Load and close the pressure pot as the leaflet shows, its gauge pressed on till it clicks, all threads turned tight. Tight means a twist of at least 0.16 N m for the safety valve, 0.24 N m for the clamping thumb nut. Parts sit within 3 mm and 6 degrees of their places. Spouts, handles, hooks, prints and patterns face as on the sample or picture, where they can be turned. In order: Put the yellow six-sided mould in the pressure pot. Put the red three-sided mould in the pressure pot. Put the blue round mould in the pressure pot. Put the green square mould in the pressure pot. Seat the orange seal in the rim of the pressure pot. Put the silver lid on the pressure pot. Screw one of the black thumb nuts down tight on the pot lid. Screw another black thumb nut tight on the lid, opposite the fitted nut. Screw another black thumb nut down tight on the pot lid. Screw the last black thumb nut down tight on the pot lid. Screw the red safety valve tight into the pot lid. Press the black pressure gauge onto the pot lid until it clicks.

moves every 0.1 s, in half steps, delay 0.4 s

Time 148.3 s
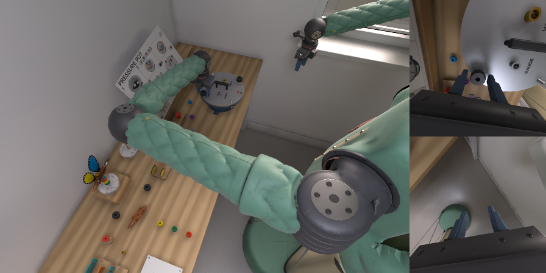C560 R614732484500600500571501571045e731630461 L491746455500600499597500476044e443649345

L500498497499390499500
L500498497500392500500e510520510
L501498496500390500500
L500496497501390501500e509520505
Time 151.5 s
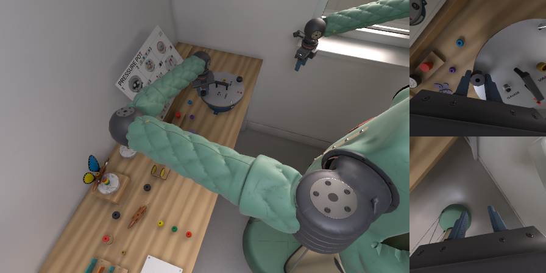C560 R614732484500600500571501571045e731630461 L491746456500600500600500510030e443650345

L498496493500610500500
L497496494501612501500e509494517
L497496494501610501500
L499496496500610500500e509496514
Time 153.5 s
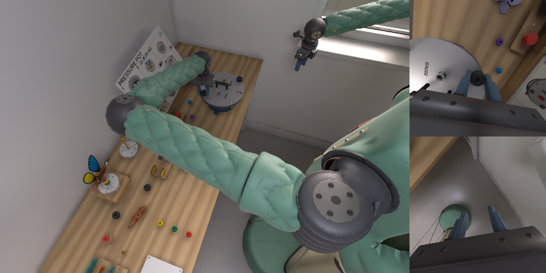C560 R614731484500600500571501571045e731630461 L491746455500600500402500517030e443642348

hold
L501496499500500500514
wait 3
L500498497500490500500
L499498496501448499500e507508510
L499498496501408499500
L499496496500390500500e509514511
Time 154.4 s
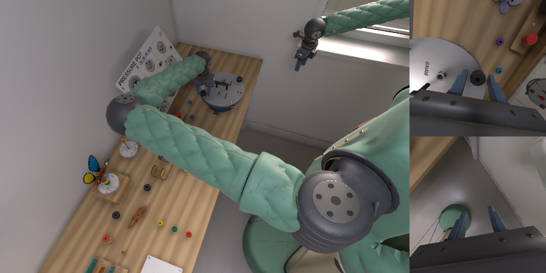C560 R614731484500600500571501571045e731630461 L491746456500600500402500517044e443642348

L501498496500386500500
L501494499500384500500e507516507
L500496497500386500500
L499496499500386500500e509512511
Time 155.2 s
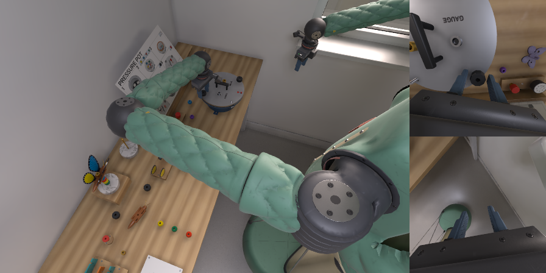C560 R614731484500600500571501571045e731630461 L491746456500600500456500410044e443644347

L500496497500386500500e507514507
L499498496500388500500
L500496497500388500500
L500496497500384500500e509520508
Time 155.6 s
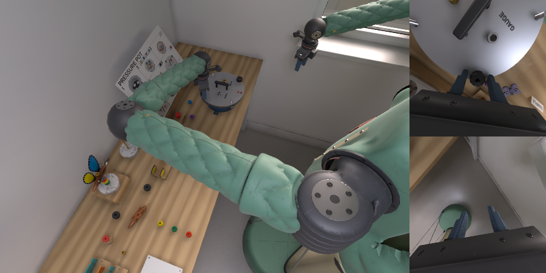C560 R614731484500600500571501571045e731630461 L491746456500600500538500407044e443646346

L500498497500384500500
L500496497500386500500e509518508
L501498496500386500500
L500496497500384500500e510520510
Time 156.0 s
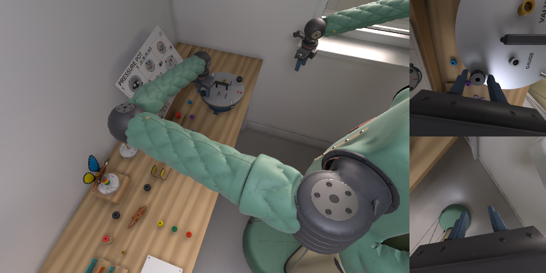C560 R614732484500600500571501571045e731630461 L491746456500600500594500465044e443649345

L500498497500386500500
L500498497500386500500e509522505
L500498497500386500500
L500496497501384501500e509522505
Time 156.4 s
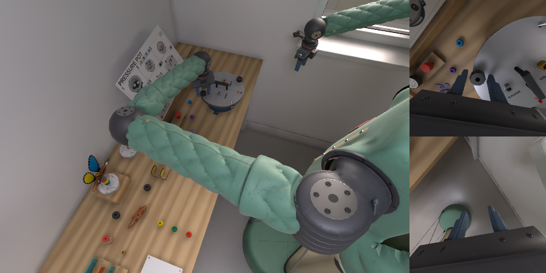C560 R614731484500600500571501571045e731630461 L491746456500600500588500547044e443652344

L500496497501396501500
L500498497501436499500
hold
L500496497500498500500
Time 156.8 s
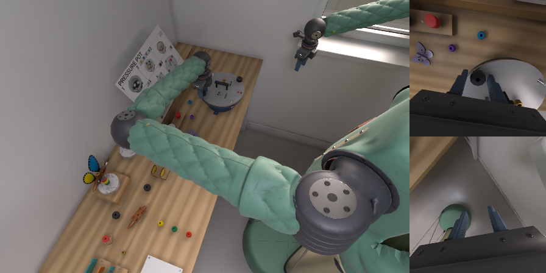C560 R614732484500600500571501571045e731630461 L491746456500600499525501597044e443655343

L500496497500500500460
L501496499500500500460
L500496497501500501460
L500496497501500501466
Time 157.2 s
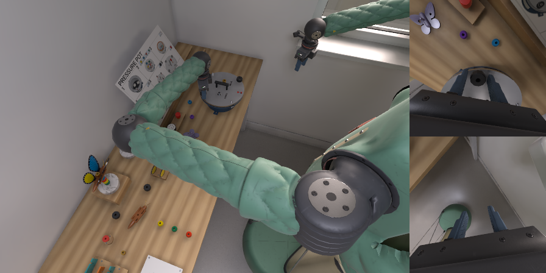C560 R614731484500600500571501571045e731630461 L491746455500600500486500599044e443657342

hold
hold
L500496497500512500500e509498514
L500496497500552500500
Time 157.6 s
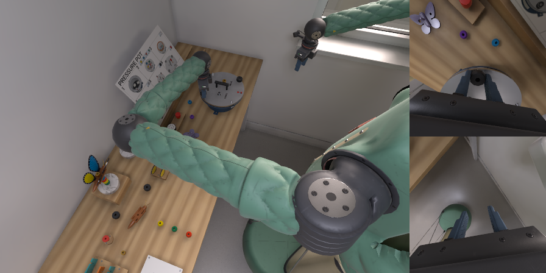C560 R614732484500600500571501571045e731630461 L491746456500600500486500599030e443657343

L500496497500592500500e509490520
L500496497500610500500
L500496497500614500500e507490515
L500496497500616500500
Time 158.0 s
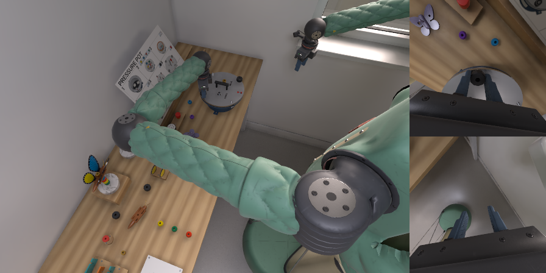C560 R614731484500600500571500571045e731630461 L491746456500600500502500600030e443656343

L500496497500616500500e509488520
L500496497500616500500
L500496497500614500500e509492517
L500496497500616500500
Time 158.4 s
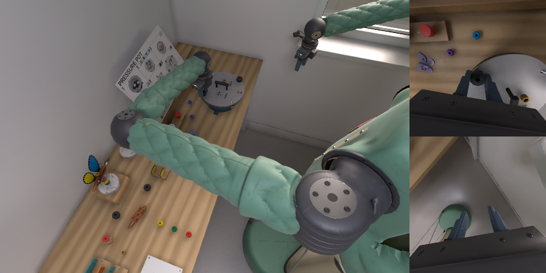C560 R614731484500600500571501571045e731630461 L491746456500600500574500568030e443652344

L500496497500614500500e509492517
L500496497500614500500
L500496497500614500500e509494517
L500496497500616500500
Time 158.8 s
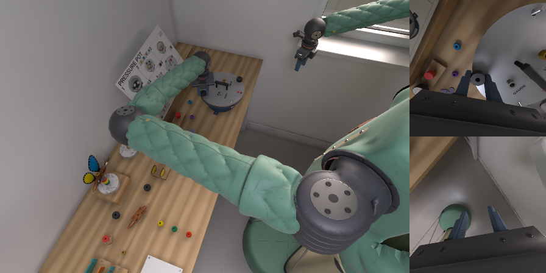C560 R614731484500600500571501571045e731630461 L491746456500600500599500490030e443649345

L501496496500614500500e510496518
L501496496500614500500
L501496496500616500500e510496518
L501496496500616500500
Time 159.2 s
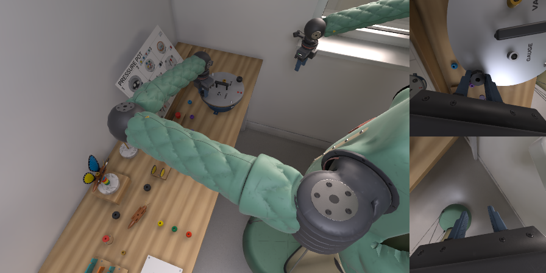C560 R614732484500600500571501571045e731630461 L491746456500600500559500419030e443647346

L501496496500614500500
L501496496500616500500e512500520
L501496496500616500500
L501496496500616500500e512498520
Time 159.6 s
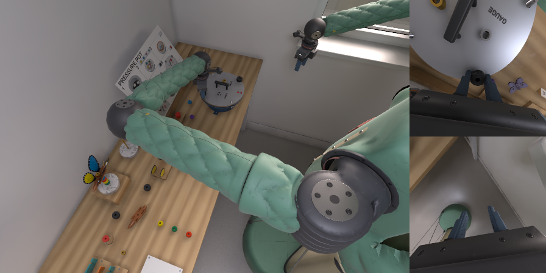C560 R614732484500600500571501571045e731630461 L491746456500600500480500402030e443644347

L501496496500614500500
L501496496500614500500e510502515
L501496496500604500500
L501496496500564500500
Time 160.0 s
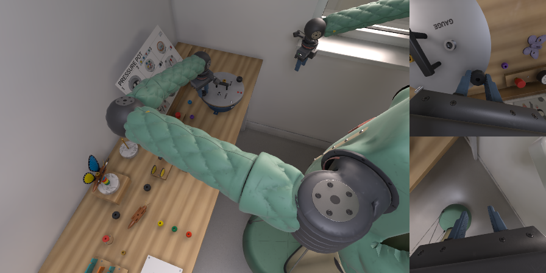C560 R614732484500600500571501571045e731630461 L491746456500600500413500450030e443642348

L501496496500524500500
hold
hold
L501496496500498500514
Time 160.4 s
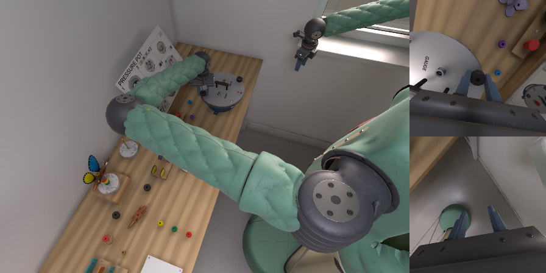C560 R614732484500600500571501571045e731630461 L491746456500600500401500516030e443641348

hold
hold
hold
L497498497500490500500
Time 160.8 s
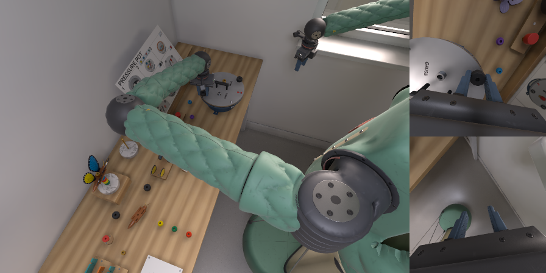C560 R614732484500600500571501571045e731630461 L491746456500600500402500518034e443642348

L499498499500450500500e509508511
L500498497500408500500
L500498497501388501500e509514511
L500498494500384500500
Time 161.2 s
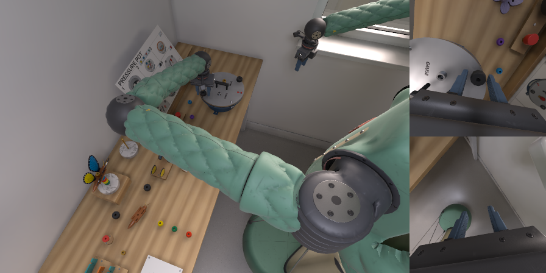C560 R614731484500600500571501571045e731630461 L491746456500600500401500515044e443642348

L500494497500386500500e509514511
L500496497500388500500
L500496500501386501500e507516507
L500498497500384500500
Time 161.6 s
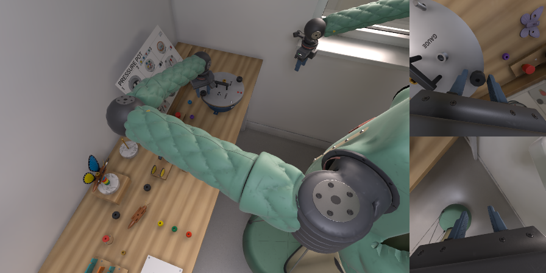C560 R614732484500600500571501571045e731630461 L491746456500600500417500444044e443643347

L500498497500384500500e509518508
L499498496500386500500
L500496497500384500500e507514507
L499498496500388500500
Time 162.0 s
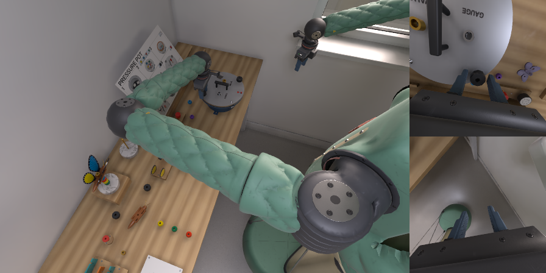C560 R614732484500600500571501571045e731630461 L491746456500600500486500401044e443645347

L500496497500386500500e509520508
L500498497500384500500
L500498497500386500500e509518508
L500498497500386500500
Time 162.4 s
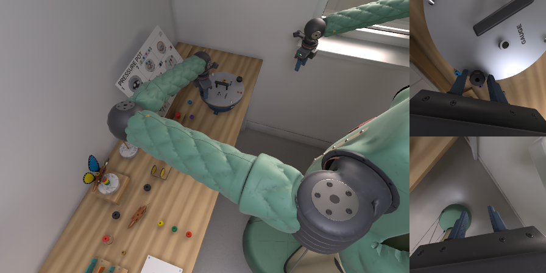C560 R614732484500600500571501571045e731630461 L491746456500600500564500423044e443647346

L500496497500386500500e509518508
L500498497500386500500
L500496497501386501500e507518504
L500498497501386501500
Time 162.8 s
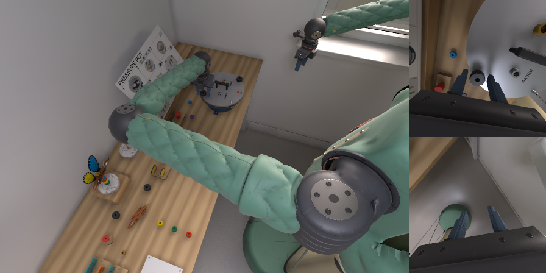C560 R614732484500600500571501571045e731630461 L491746456500600500600500496044e443649345

L500498497500388500500e509522505
L501498496501386499500
L500496497501386499500e509522505
L500498497500396500500
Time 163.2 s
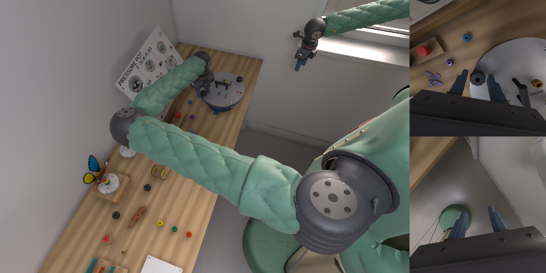C560 R614731484500600500571501571045e731630461 L491746456499600500569501572044e443652344

L500496497500436500500
L501498496500476500500
hold
L500496497500500500460
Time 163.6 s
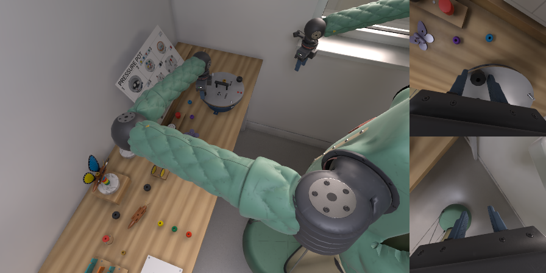C560 R614731484500600500571501571045e731630461 L491746456500600500496500600044e443656343

L500496497500502500460
L499496499501502501460
L500496497500500500469
L500496497500510500500
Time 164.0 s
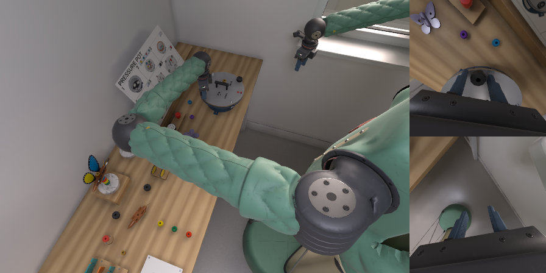C560 R614732484500600500571501571045e731630461 L491746455500600500486501599044e443657343

L500496497500550500500e507494515
L500496497500592500500
L500498497500612500500e509488520
L500498497500614500500
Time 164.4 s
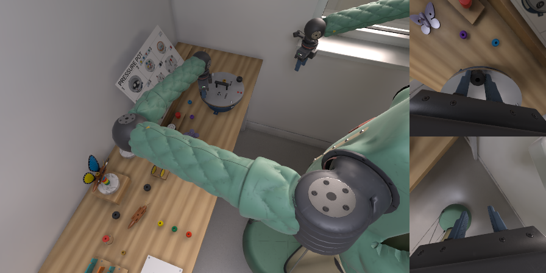C560 R614731484500600500571501571045e731630461 L491746456500600500489500599030e443657343

L500498497500616500500e509492517
L500498497500616500500
L500498497500612500500e507490515
L500498497500614500500
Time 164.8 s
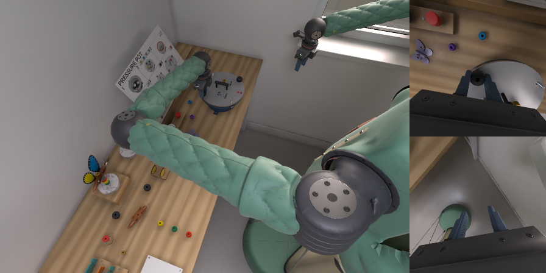C560 R614731484500600500571501571045e731630461 L491746456500600500558500582030e443653344

L500498497500616500500e509492517
L500498497500614500500
L500498497500614500500e510496518
L500498497500616500500
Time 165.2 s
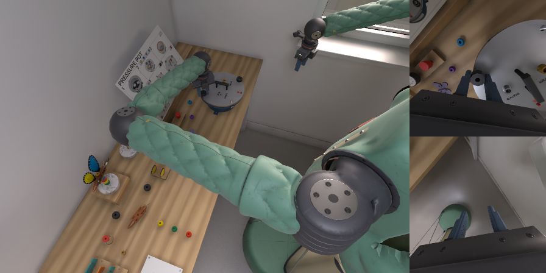C560 R614732484500600500571500571045e731630461 L491746456500600500599500511030e443650345

L501498496500616500500e509494517
L501498496500616500500
L501498496500612500500e509498514
L501498496500614500500
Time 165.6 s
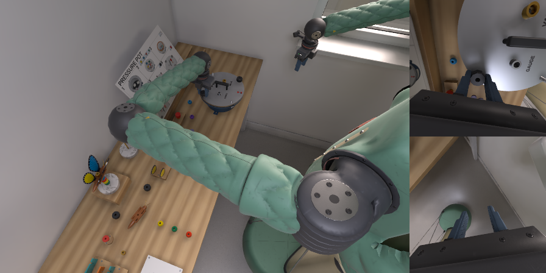C560 R614731484500600500571501571045e731630461 L491747456500600500575500434030e443647346

L501498496500614500500e512500520
L501498496500616500500
L501498496500618500500e512500520
L501498496500616500500
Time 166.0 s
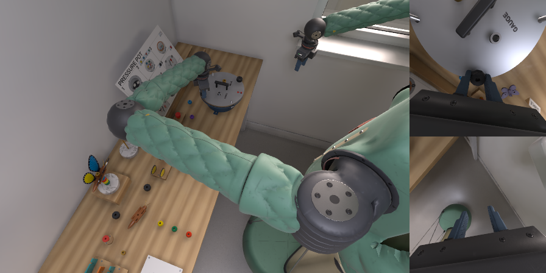C560 R614731484500600500571501571045e731630461 L491747456500600500502500400030e443645347

L501498496500616500500e512498520
L501498496500614500500
L501498496500616500500
L501498496500604500500e510502515
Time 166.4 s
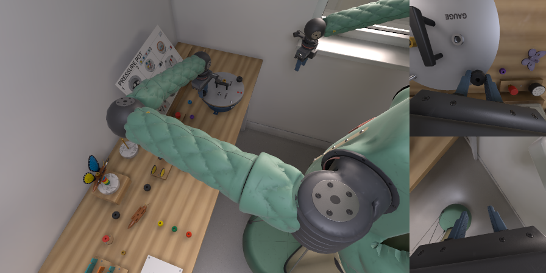C560 R614731484500600500571501571045e731630461 L491747456500600500426500433030e443643347

L501498496500564500500
hold
hold
L501498496500500500514
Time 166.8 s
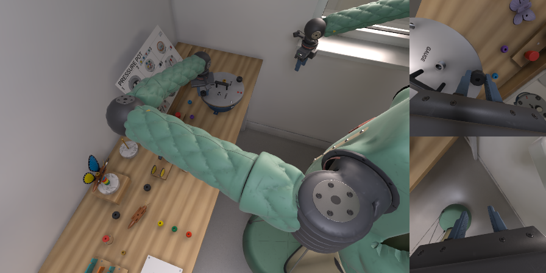C560 R614731484500600500571501571045e731630461 L491747456500600500400500507030e443641348

hold
hold
L500496497
hold
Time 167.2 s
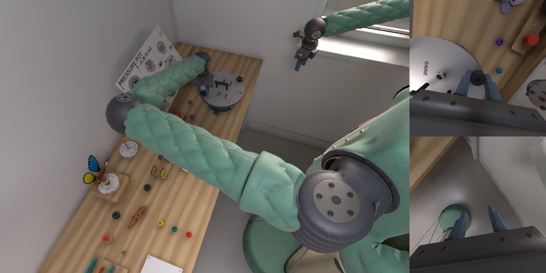C560 R614732484500600500571501571045e731630461 L491747456500600500401500517030e443641348

L499496499500470500500
L500498497500426500500
L500498497500396500500e509514511
L500498497500388500500
L500494497501384501500
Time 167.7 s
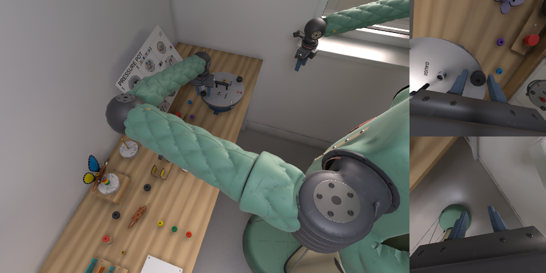C560 R614731484500600500571501571045e731630461 L491747455500600500401500515044e443641348

L500498494500386500500e507518507
L499496499500384500500
L499496499500384500500e510518513
L500498497500384500500
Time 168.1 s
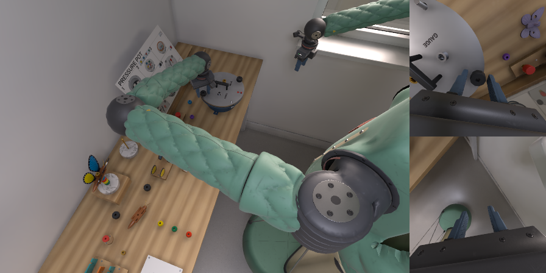C560 R614732484500600500571501571045e731630461 L491747456500600500417500444044e443643347

L500498497500386500500e507516507
L500498494500384500500
L500496497500388500500e507514507
L500498497500388500500
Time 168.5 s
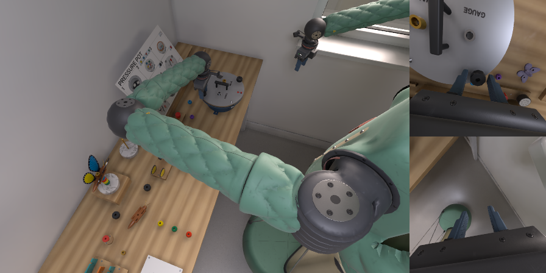C560 R614732484500600500571501571045e731630461 L491747456500600500486500401044e443645347

L499496499500384500500e509518508
L499498496500384500500
L500496497500384500500e509520508
L501498496500384500500
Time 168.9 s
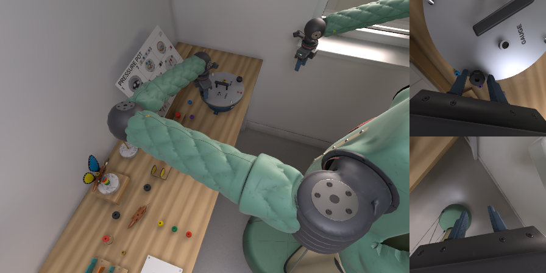C560 R614731484500600500571501571045e731630461 L491747456500600500564500423044e443647346

L500496497500386500500e509518508
L500498497500388500500
L499496499500386500500e509520505
L500498497500386500500
